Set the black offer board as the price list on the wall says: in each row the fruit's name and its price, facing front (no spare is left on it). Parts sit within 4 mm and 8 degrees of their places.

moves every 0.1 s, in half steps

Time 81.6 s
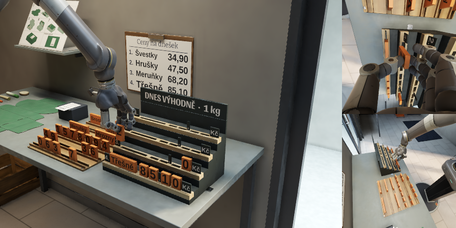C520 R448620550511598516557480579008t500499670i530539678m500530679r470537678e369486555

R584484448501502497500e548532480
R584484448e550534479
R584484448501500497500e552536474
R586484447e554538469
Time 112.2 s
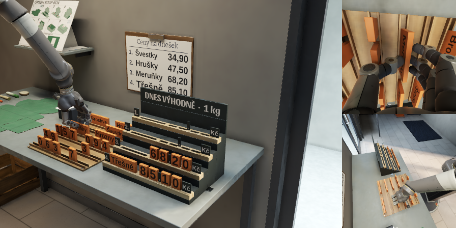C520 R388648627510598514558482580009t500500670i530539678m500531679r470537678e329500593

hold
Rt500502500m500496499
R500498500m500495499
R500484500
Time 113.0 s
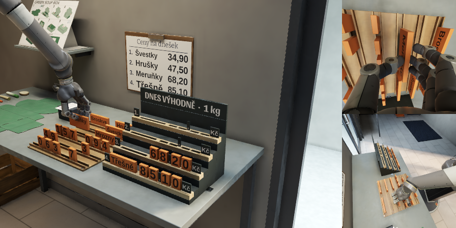C520 R389637626511598515558482579008t500500670i530539678m500531679r470537678e325493589

R545446450
R561458437
R566468428499500498500
R565470426e537478470
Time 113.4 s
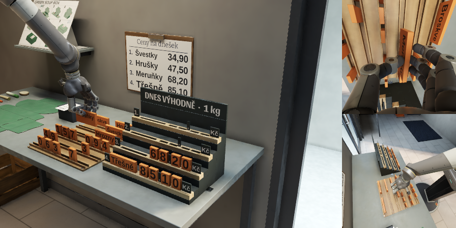C520 R401627613511598515558482579008t500500670i530539678m500531679r470537678e331486581

R563470427499500498500e536482472
R566470428499500498500e537484470
R568470427499500498500e536486468
R566470428499500498500e536486468
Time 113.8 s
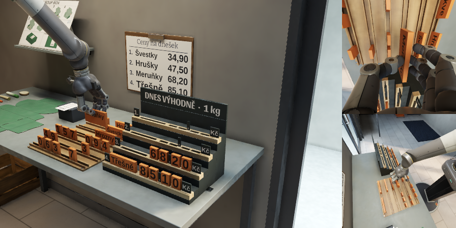C520 R417620595513598515557481580008t500500670i530539678m500531679r470537678e339482574

R564470429498500496500e534488469
R566470428e534492469
R567474425501500497500e537496470
R567480425501500497500
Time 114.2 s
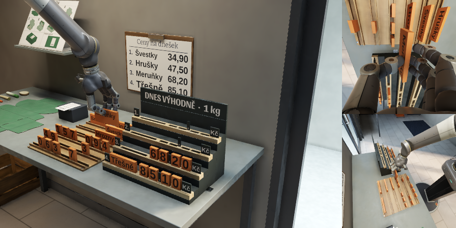C520 R432614578515598515557480580008t500500670i530539678m500531679r470537678e347480567

R567486425
R568494424498502496500
R568498424
R568498424501500497500e553518477
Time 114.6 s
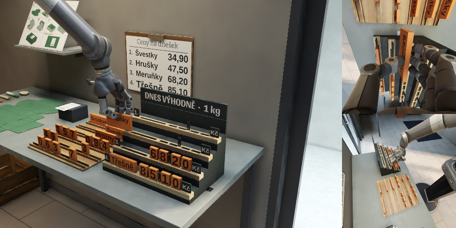C520 R447613562516598514557479580008t500500670i530539678m500531679r470537678e359482561

R567500425501500497500
R563510431
R554522440499500498500
R533540463
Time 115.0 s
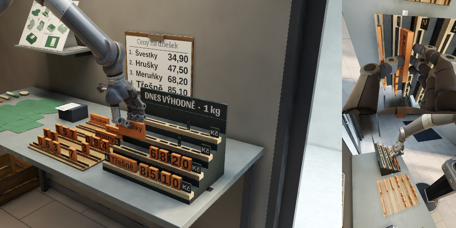C520 R460616547517598514557479580008t500500670i530539678m500531679r470537678e371487555

R515554484
R503552497
R499540498e517518503
R498520501e507510506
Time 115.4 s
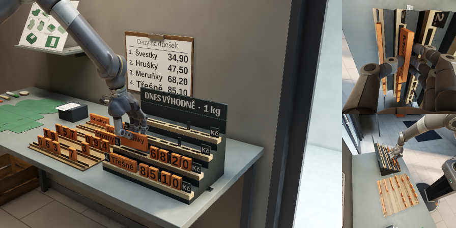C520 R461626546517598514557479580008t500500670i530539678m500531679r470537678e377493555

R498506501e501502502
Re499498498
hold
hold
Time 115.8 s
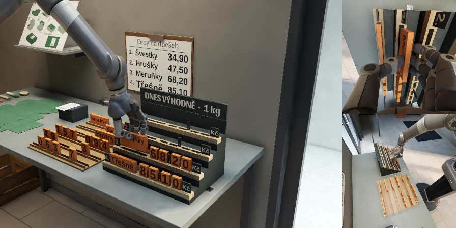C520 R461627546517597514557478580008t500500670i530539678m500531679r470537678e378493555

R500510500499500498500
R500520500497500497500
R500522500
R497518503
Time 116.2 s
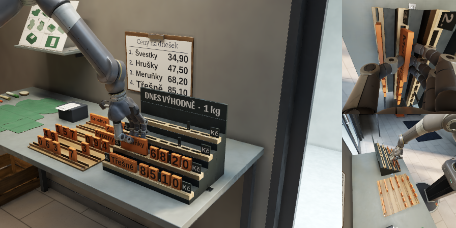C520 R461631547518597513556479580008t500500670i530539678m500531679r470537678e379495556

R494510505
R490504507502500504500
R497502503506500508500
R505506497508500512500
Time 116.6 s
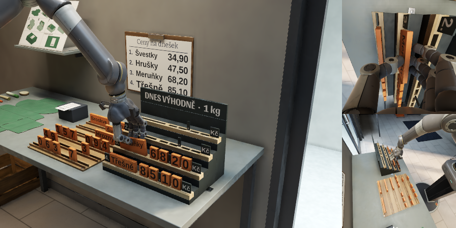C520 R460632547514598515557479579008t500500670i530539678m500531679r470537678e380496555

R505514496505500506500e517518499
R501516497500500500500e507512506
R498510501
hold
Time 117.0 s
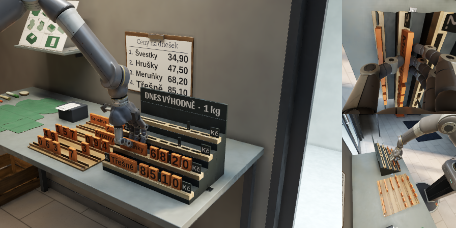C520 R460635547513598516557480579008t500500670i530539678m500531679r470537678e382499555

hold
hold
Rt500495503m500503500
Rt500493503
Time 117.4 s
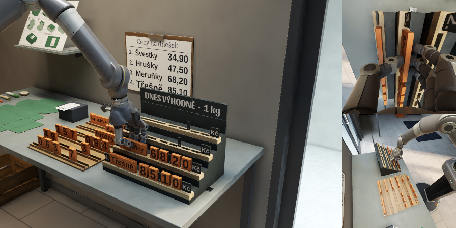C520 R460635547513598516557479579010t500498671i530539678m500532679r470537678e382499555

Rt500493503
Rt500496502m500503500
Rt500499501
Rt500500499m500502499
Rt500500499m500502499
R500500500
hold
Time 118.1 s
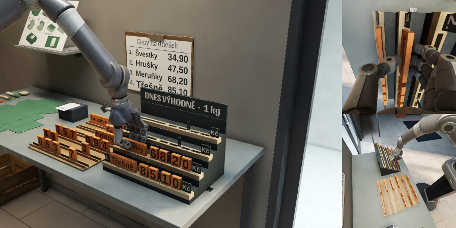C520 R460635547513598516557480579020t500494673i530539678m500536678r470537678e382499555

hold
R500484500
R495468503
R477460513499500498500
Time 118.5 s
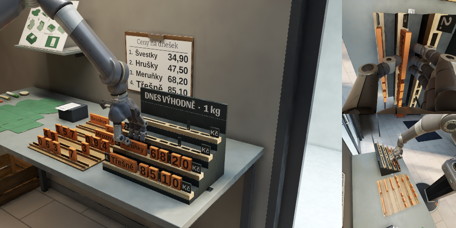C520 R459630547513598516557479579020t500493673i530539678m500536678r470537678e381497555

R457464526
R435474541497500497500
R420486550495500498500e430460530
R413494556494500496500e429466533
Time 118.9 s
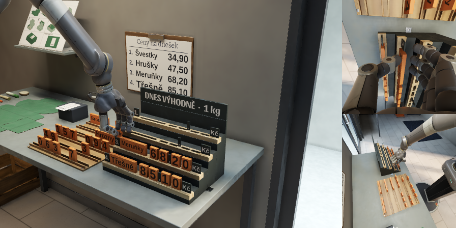C520 R444625557516598513557480580020t500493673i530539678m500537678r470537678e368487559

R412500558494500496500e429470533
R416506561494500496500e432478534
R419508564493500494500e433486536
R424512568493500494500e434494539
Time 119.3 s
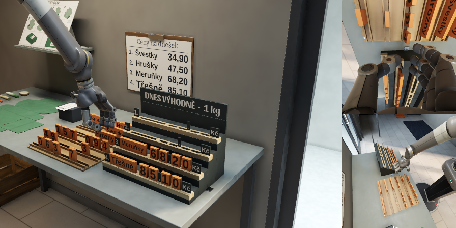C520 R428626569520598509556481580020t500493673i530539678m500537678r470537678e353482566

R428516573494500496500e435504545
R434522577494500496500e438514551
R439526577e441520554
R446534569497500497500
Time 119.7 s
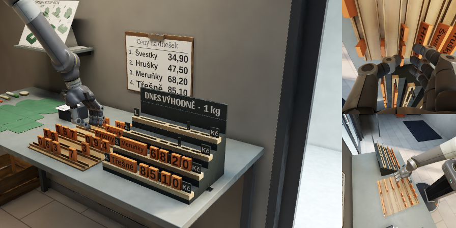C520 R413631585523597505556483581020t500493673i530539678m500537678r470537678e339484577

R455540556
R474542534
R491536513
R500520500
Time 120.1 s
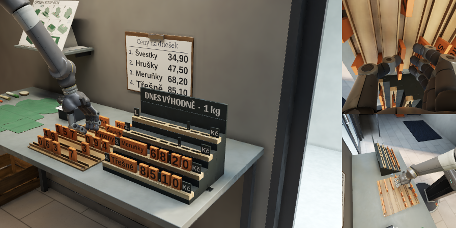C520 R407640593524597504556483581020t500493673i530539678m500537678r470537678e336490584

hold
hold
hold
R500512500
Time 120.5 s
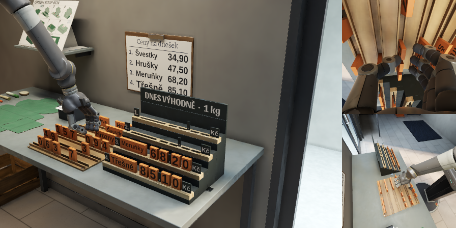C520 R407640593524597504556483581020t500493673i530539678m500537678r470537678e337490584

R500524500499500498500
R502530499
R502528499
R500524500
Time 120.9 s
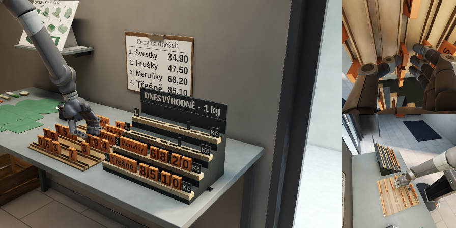C520 R407647593524597504556483581020t500493673i530539678m500537678r470537678e342493584

R498518501
hold
R500502500
hold
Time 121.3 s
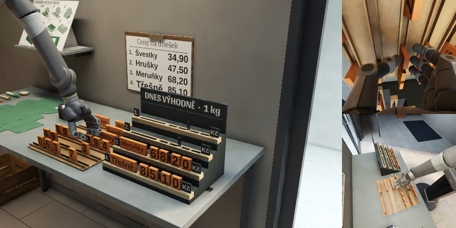C520 R407649594524597504556483581020t500493673i530539678m500537678r470537678e345494584

hold
Rt500507497m500498501
hold
Rt500506497
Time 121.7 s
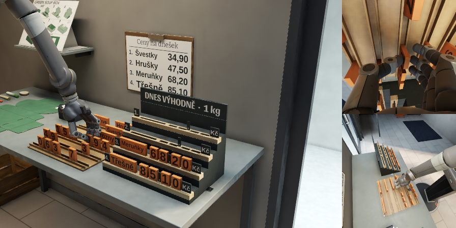C520 R407649593524597504556483581014t500498671i530539678m500535679r470537678e345494584

Rm500497500
Rm500496500
hold
Rm500496499
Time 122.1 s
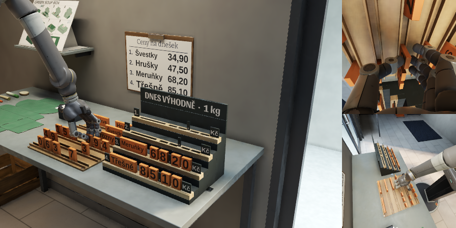C520 R407649593524597504556483581009t500500670i530539678m500532679r470537678e345494584

Rm500496499
Rm500496499
hold
Rm500496499
hold
R500496500t500501499
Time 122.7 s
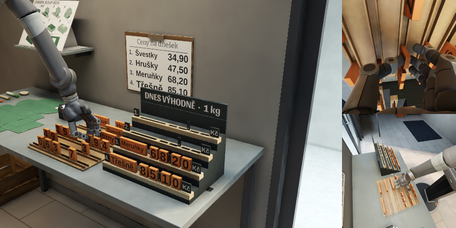C520 R407649593524597504556483581008t500499670i530539678m500531678r470537678e345494584

R500482500m500497500
R500466500e463486502
R500442500e444476497
R504420498e434466491
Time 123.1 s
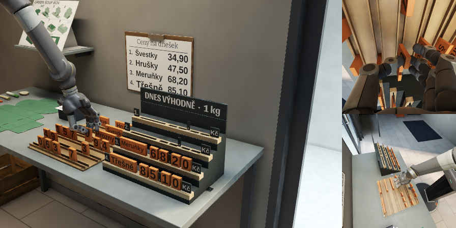C520 R407638593524597504555483581008t500499669i530539678m500531679r470537678e338490583

R515410489e445464481
R530412479e466466474
R549422468500500500500e489472472
R564430462
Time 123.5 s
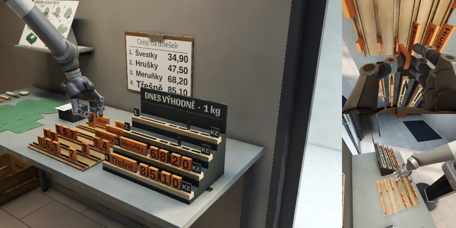C520 R415620588524597505555482581008t500499669i530539678m500531679r470537678e330482578

R570438456
R574444455
R577454453
R582462449e546502481
